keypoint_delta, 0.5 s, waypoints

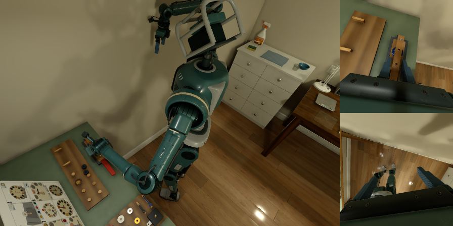R -1 536 1052, -7 100 5, 29 -2 96, 110. L -331 912 540, -44 78 44, 71 -1 71, 27. Base. Camera 1810, 8 73 68, 99 -11 0

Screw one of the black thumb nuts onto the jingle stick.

R500500500 L491453484521517488513520466 B500500500
